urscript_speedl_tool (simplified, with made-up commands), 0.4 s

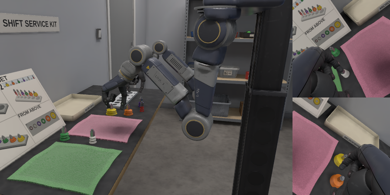R -53 294 1128, -2 100 -8, -98 0 22, 25, tips 15 19 124, 15 75 126, 6 43 75, -10 40 66, -22 39 60. L -118 294 875, 2 100 9, 96 0 -28, 24, tips 15 -20 124, 15 -75 125, 6 -43 74, -10 -40 66, -21 -39 60. Base. Camera 448, 0 28 96, 100 -1 0

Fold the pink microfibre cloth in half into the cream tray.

right: speedl(in_tool([-0.001, 0.001, 0.000, 0.00, 0.00, 0.00]), a=5)
right: rq_move(190)
right: set_thumb([0.000, 0.000, 0.000])
right: set_index([0.000, 0.000, 0.000])
right: set_middle([0.000, 0.000, 0.000])
right: set_ring([0.000, 0.000, 0.000])
right: set_little([0.000, 0.000, 0.000])
left: speedl(in_tool([0.001, -0.001, 0.000, 0.00, 0.00, 0.00]), a=5)
left: rq_move(190)
left: set_thumb([0.000, 0.000, 0.000])
left: set_index([0.000, 0.000, 0.000])
left: set_middle([0.000, 0.000, 0.000])
left: set_ring([0.000, 0.000, 0.000])
left: set_little([0.000, 0.000, 0.000])
set_base([0.019, 0.041, 0.013])
